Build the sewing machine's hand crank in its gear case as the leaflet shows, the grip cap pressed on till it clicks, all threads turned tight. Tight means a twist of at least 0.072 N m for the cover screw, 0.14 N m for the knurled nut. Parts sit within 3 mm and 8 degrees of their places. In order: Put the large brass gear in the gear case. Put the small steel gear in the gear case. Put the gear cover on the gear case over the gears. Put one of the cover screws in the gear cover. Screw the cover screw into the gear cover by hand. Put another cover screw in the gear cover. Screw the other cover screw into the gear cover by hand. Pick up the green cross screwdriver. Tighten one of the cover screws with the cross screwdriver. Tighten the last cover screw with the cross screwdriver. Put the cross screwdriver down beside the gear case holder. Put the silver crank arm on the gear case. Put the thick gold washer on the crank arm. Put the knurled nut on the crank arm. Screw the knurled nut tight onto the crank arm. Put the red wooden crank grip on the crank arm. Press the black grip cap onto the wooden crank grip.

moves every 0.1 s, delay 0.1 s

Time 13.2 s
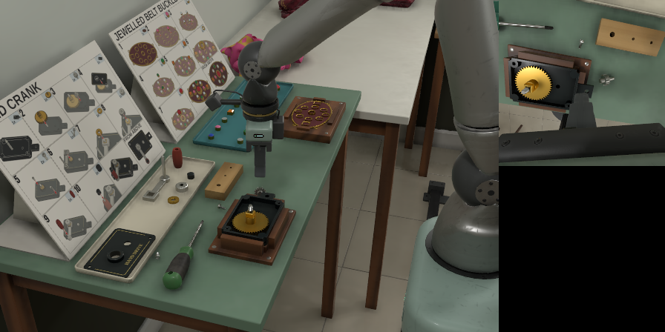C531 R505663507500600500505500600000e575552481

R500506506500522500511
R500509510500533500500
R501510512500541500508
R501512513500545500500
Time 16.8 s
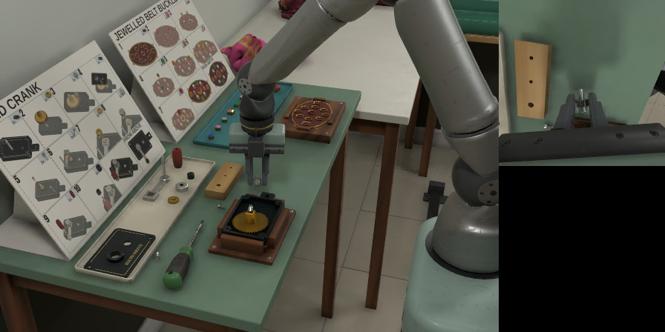C531 R504680525500600500600500493019e556561484

R500509500
R500503500
hold
hold
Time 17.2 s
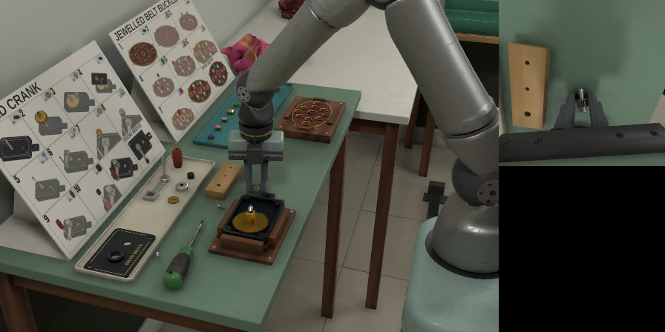C531 R504683525500600500600500493019e555561485

R500500500500500500515
hold
hold
hold
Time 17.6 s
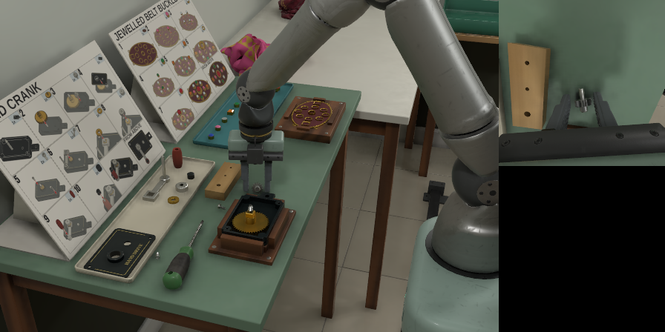C531 R504683525500600500600500493034e555561485

hold
hold
R500488500500498500500
R500478499499495500500
R500479497496484500500
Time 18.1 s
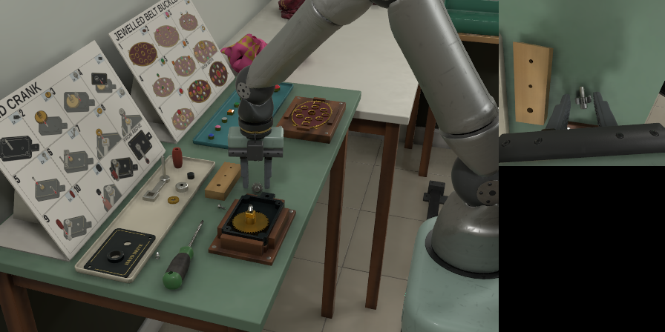C531 R504678525500600499600500497034e558560484

R500485496493471499497
R501492495492461498500
R502497494491456497500
R503499494491453494500
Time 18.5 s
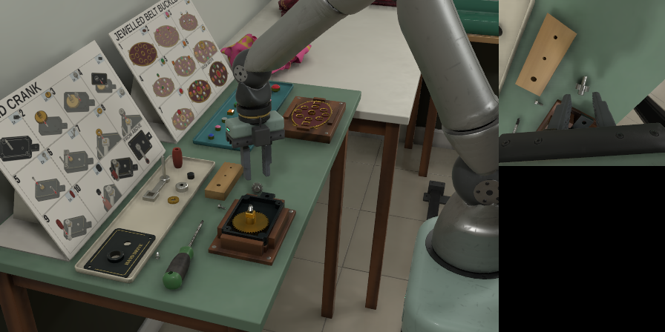C531 R504674523506599489586500550031e560560489

R503498495492453492500
R503498496493453491500
R504499497495453491497
R504499498497452490500
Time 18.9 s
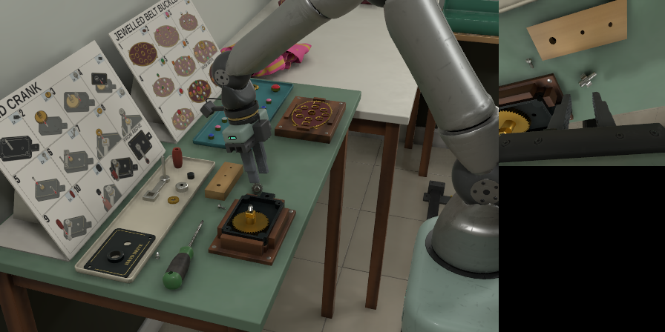C531 R506673521528596491530500595028e554563492

R503498499499452489500
R502498501501453489500
R501498501503454490500
R500498501505453491500
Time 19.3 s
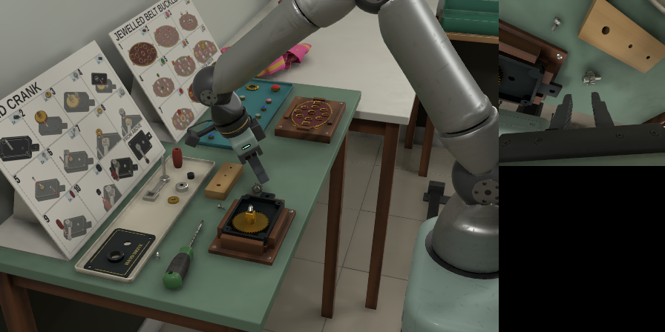C531 R507672521540590518458500591028e552564488

R498497502507452492496
R497497502509453493500
R495497500509454495500
R494497499508459497500
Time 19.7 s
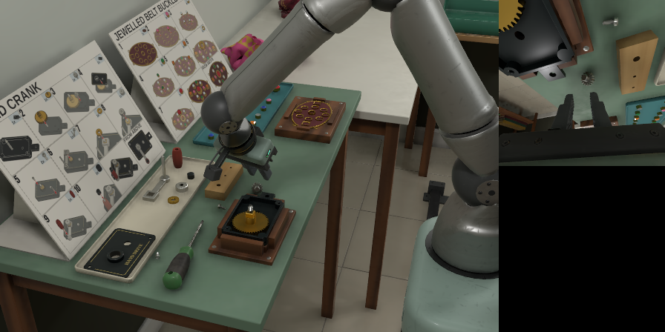C531 R506671522522582554408500539024e557560481

R495499500507467498500
R497505500505480499500
R499509499502491500500
R500507500501497500500
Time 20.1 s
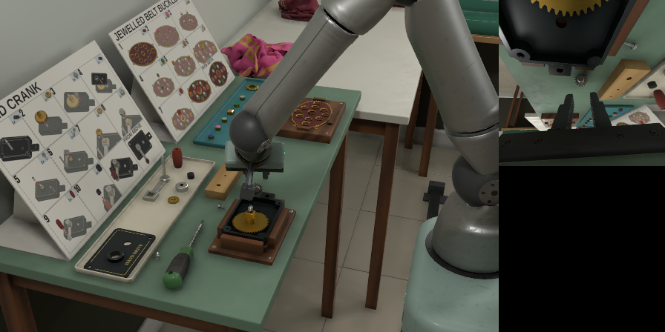C531 R504673521503577564400500505024e560558478

hold
hold
hold
R500509500500499500500
R499518500500498500500
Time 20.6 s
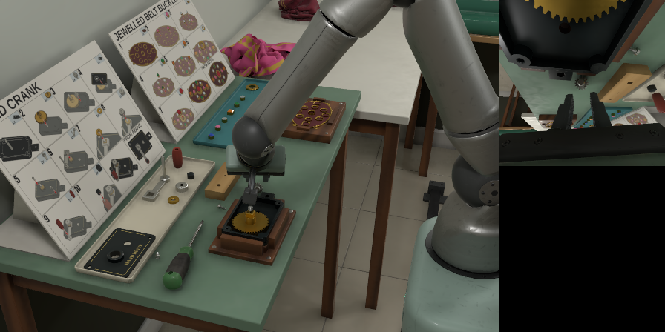C531 R504674522503577564400500504024e559559478

R499519501500498500500
R500515500
R501508500
hold
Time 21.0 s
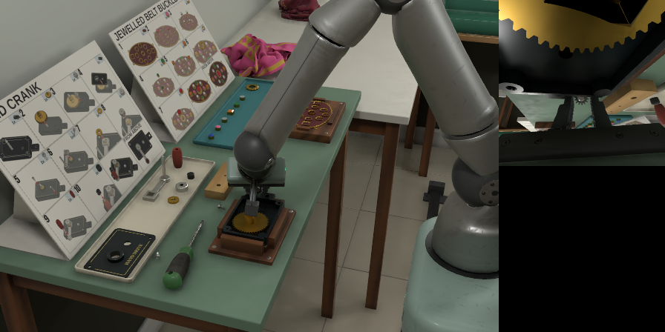C531 R504681522501577564400500502024e554561478

hold
R500499500500500500476
hold
R500500500
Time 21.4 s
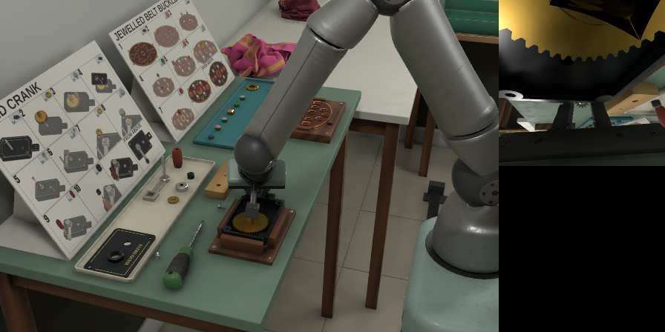C531 R504681522501577564400500502011e554561478

hold
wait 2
R500490498498500500500
R500479495494500500500
R501477490487501500500
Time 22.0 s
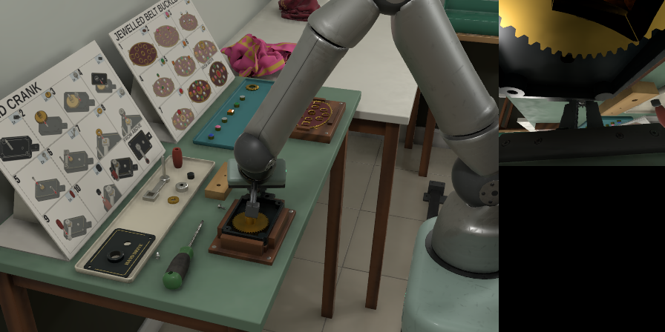C531 R504678521501578562400500502010e559559479

R500481484481501500500
R499483481478500501500
R500483480476500501500
R500483480475500501500
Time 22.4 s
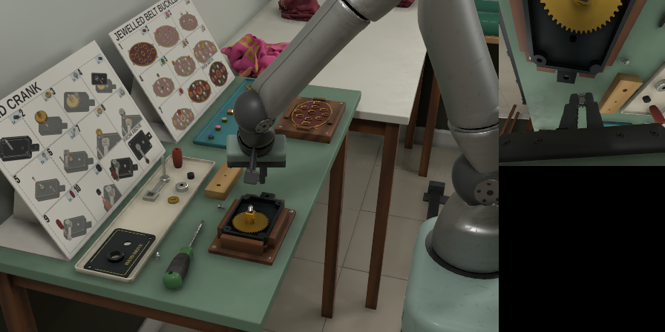C531 R504669514501593538400500503010e571554483

R500484480475500501500
R500485480475500501500
R499485481475500500500
R499486481474501500500
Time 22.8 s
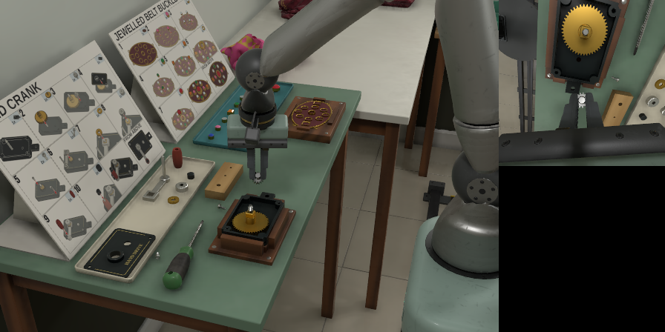C531 R504662505500600501400500503010e577552486

R500488482474501501500
R500490483477500501500
R500495485479500501500
R500505489483500500500
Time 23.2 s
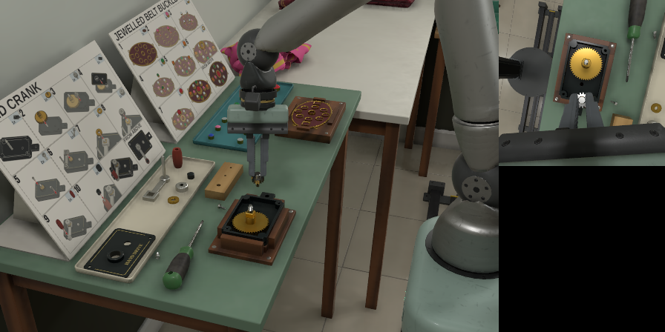C531 R504657497498594466400500504010e576554492

R501514493488500500500
R500517495494500500500
R500516498
R500509500
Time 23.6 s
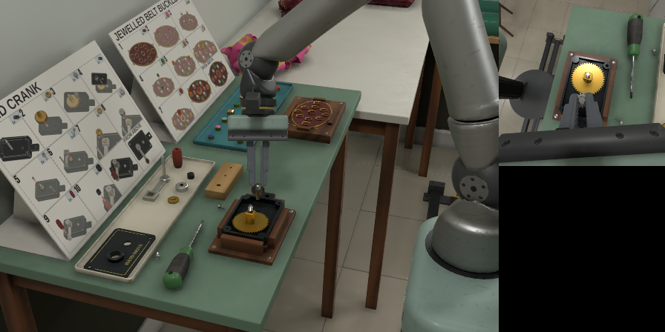C531 R504663494498587452400500504010e572556497

hold
hold
R500507500
R500513500501500500500
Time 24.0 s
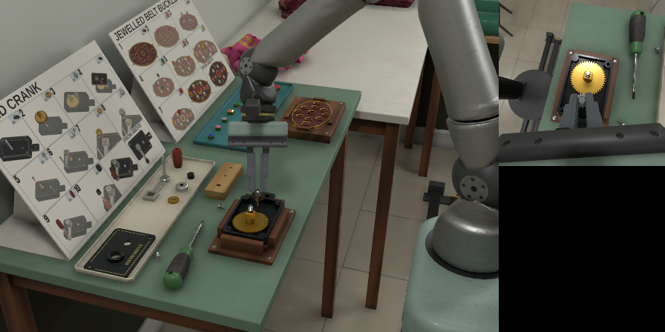C531 R504664494498588452400500504010e571557498

R500512500
R500508500
R501505500
hold
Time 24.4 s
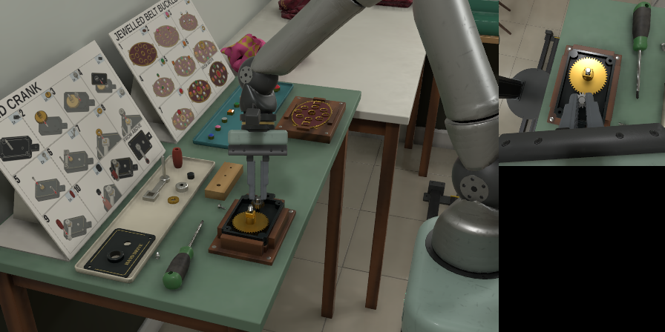C531 R504669494498588453400500503010e569558499

hold
hold
R500504500
R500507500
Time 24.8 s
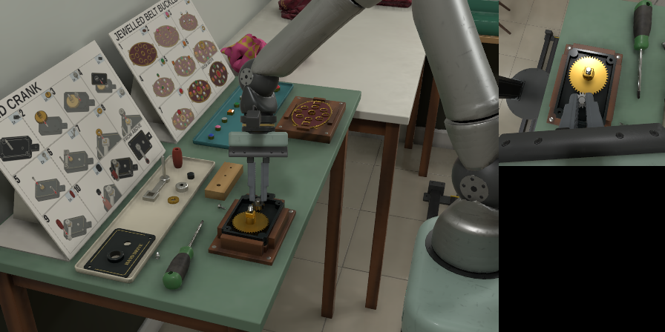C531 R504670494498588453400500504010e569558499

R500507500
R500505500
hold
hold
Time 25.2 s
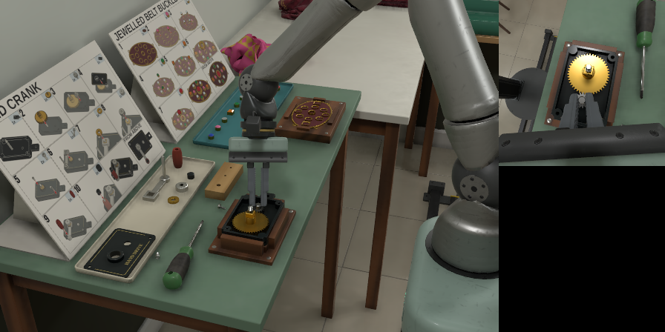C531 R504673494498588453400500504010e568559500

hold
R500500500500500500513
hold
hold
hold
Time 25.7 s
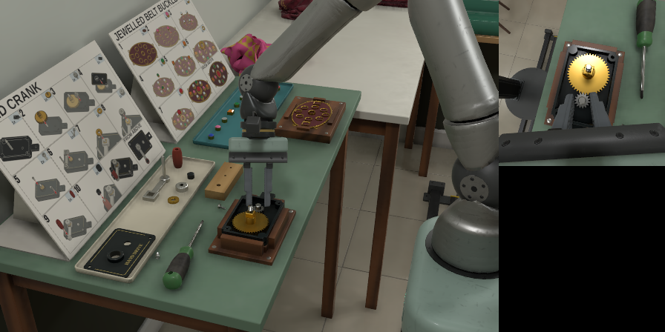C531 R504673494498588453400500504023e568559500

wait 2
R499488500500501500500
R497477499501502500500
R490476496502507500500
R480482493504515499504
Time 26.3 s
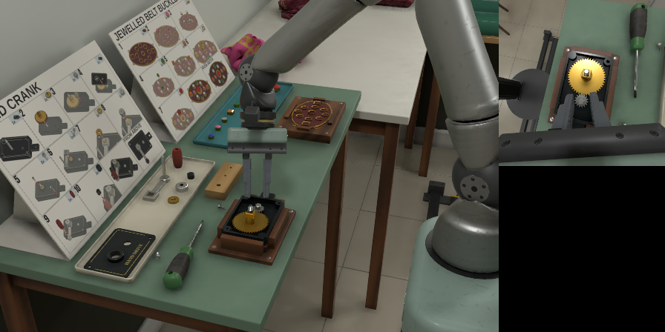C531 R502665494496589454400500509023e571556497

R469493490506524498500
R460503486507530498503
R455509485508534497500
R455511485509536495500
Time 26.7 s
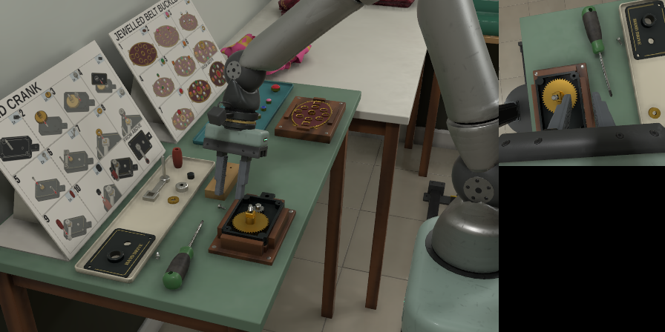C531 R486665488483593469414501551031e567556490

R455511484508536494500e469510475
R455512483506536493505
R456512483506536493500
R456512484505536492503
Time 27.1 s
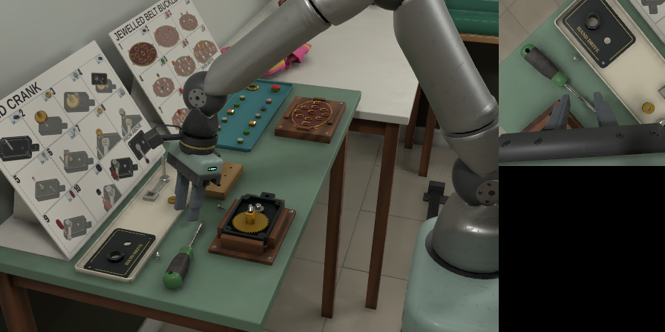C531 R466670481482598490454501589036e552563479

R457511483503536491500
R458511483502536491500
R461511483501534491500
R466510484500530492503
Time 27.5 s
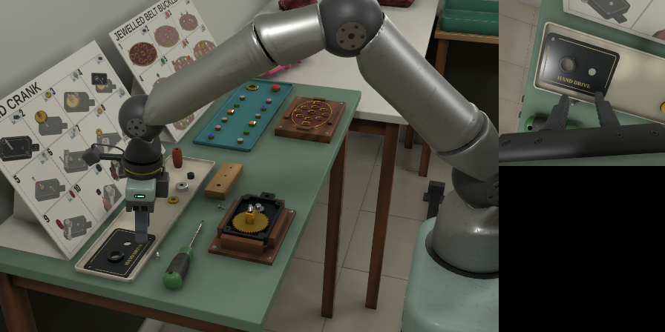C531 R447675473494600500507501600039e533579467

R475508488499523495500
R483505491499515497500
R492502496500507499500
R498501499500502500500
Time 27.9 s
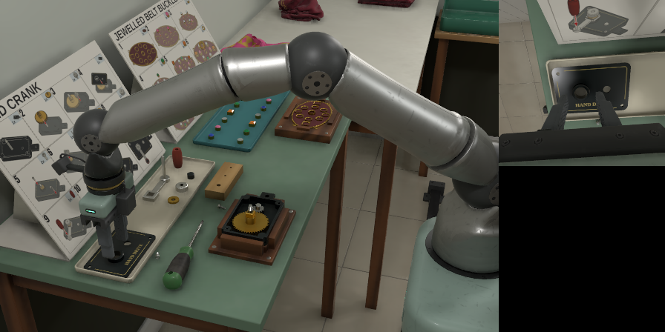C531 R439677469500600500531500595042e525589463

hold
hold
R499506501
R499511501500499500500
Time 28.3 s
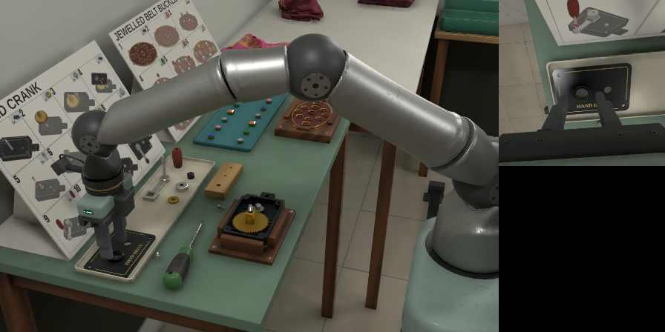C531 R439678469500600500532500595042e524590464

R500513500
R500509500
R500505500
hold
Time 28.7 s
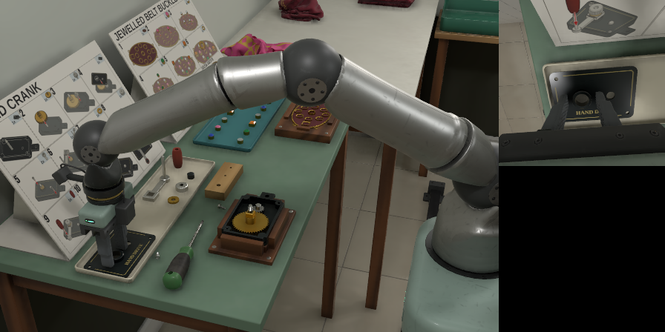C531 R439682469500600500531500595042e523591464

hold
R500500500500500500460
R500500501500500500460
R500500501500500500460
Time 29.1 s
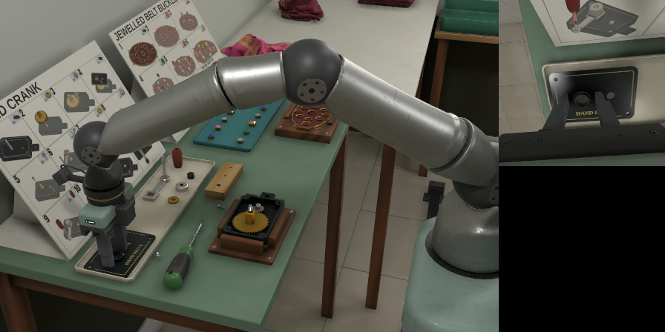C531 R439682469500600500531500595029e523591464

hold
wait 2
R502488500
R506475501
R519472505
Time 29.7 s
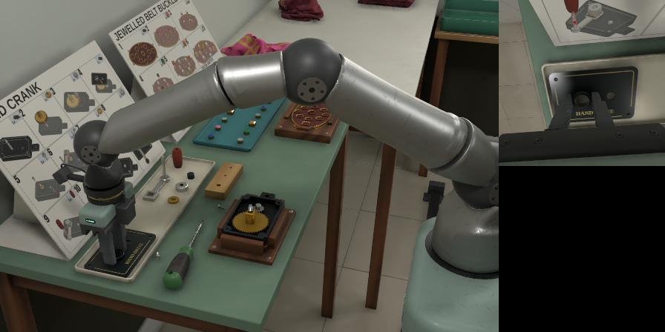C531 R439679469500600500531500595029e525588464

R533476508
R543480510
R548483511
R549485512500501499500
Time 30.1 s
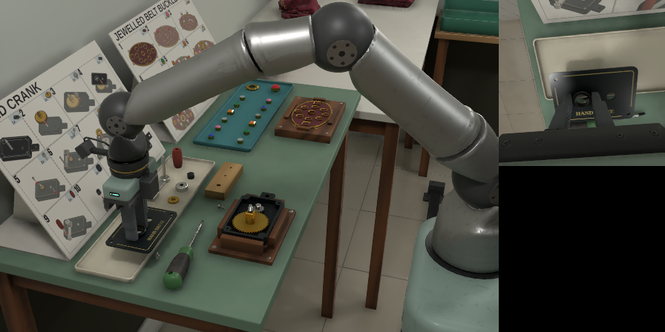C531 R455669473499600500531501595029e540572465

R549485512e538471502
R549485512
R550485512
R550485513
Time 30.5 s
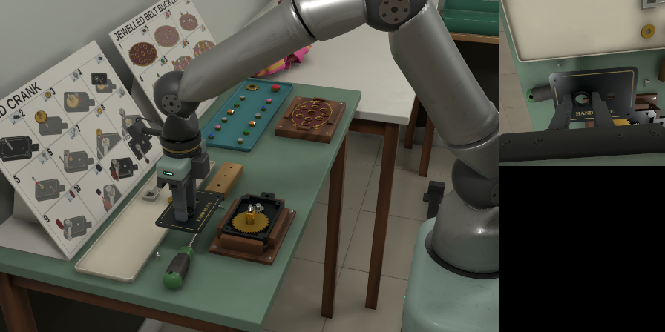C531 R477663479499600500532501595029e558559468

R548487512
R542492510
R533499509
R519507506
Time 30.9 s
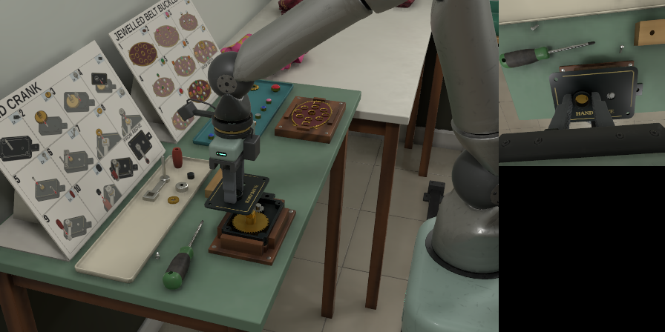C531 R497658484499600500532501595029e575552471

R507512502
R500509500500501500500
hold
hold
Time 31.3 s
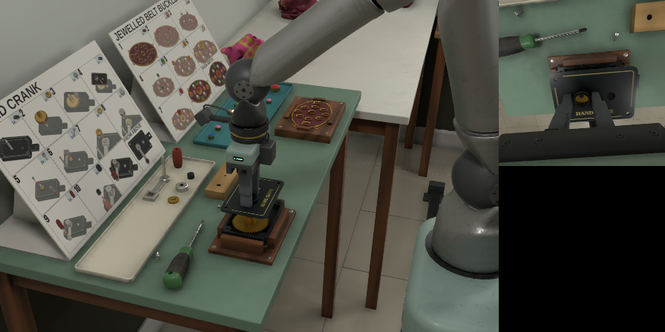C531 R500662485500600499532501595029e574552471

hold
R500507500
R500514500501499499500
R500514500
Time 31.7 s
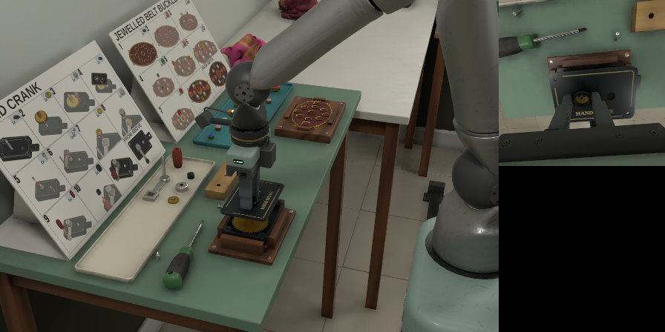C531 R500666485500600500532500595029e572553471

R500509500
R500504500
hold
hold
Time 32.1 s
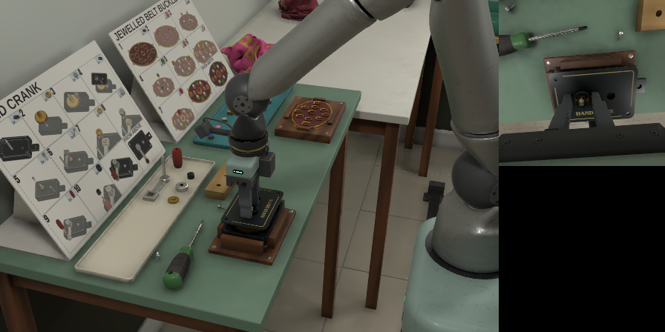C531 R500668485500600500532500595029e570554471

R500504500
R500509500
R500511501
R500508500
R500504500
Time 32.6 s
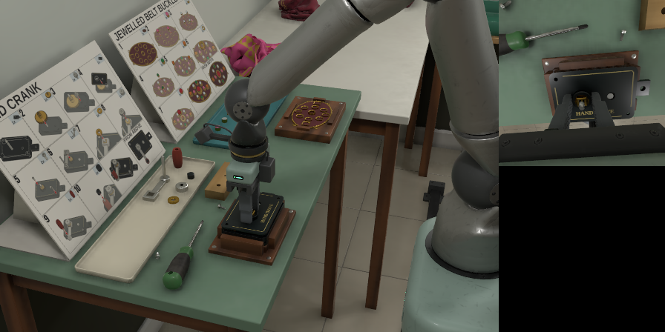C531 R500672485501600500532500595029e567555470

hold
hold
R500500500500500500513
hold
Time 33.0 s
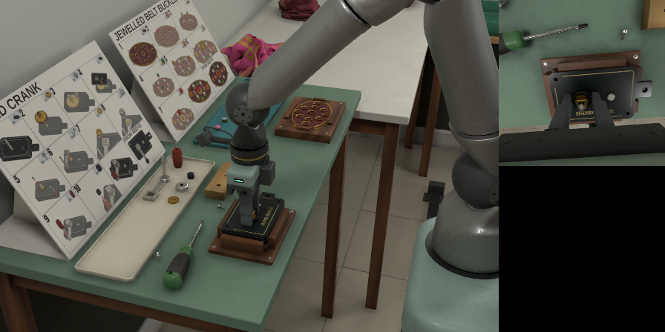C531 R500673485500600500532500595035e567555470

hold
R500500500
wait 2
R499488500500499500500
R497478499500495500497
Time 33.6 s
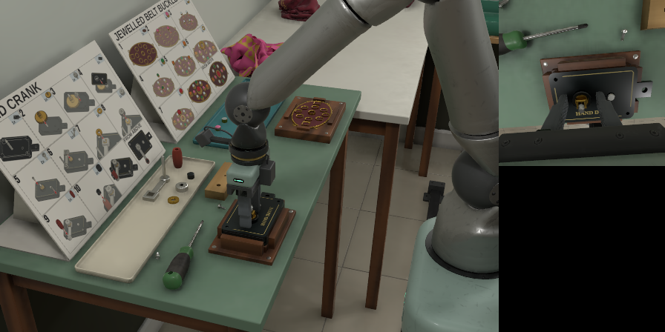C531 R500672485501600500532500595042e569554471

R491480496500482500500
R483489494500469500496
R478496492500460500500
R476501491500454500496
